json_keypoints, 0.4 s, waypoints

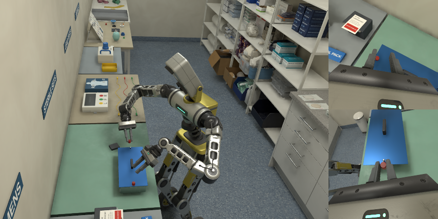R 387 -151 129, 22 74 -64, 96 -29 0, 17. L 515 147 189, 76 -14 -64, -18 -98 0, 36. Base. Camera 1154 1161 1348, -52 -66 -54, -81 57 8
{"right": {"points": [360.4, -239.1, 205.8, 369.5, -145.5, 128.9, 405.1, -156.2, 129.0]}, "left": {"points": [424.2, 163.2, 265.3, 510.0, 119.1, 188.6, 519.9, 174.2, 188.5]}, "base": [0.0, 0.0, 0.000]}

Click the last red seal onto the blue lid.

{"right": {"points": [369.4, -211.3, 193.1, 386.2, -120.1, 116.3, 405.8, -125.9, 116.3]}, "left": {"points": [424.1, 163.2, 265.3, 510.0, 119.1, 188.7, 519.9, 174.3, 188.6]}, "base": [0.1, 0.0, 0.000]}
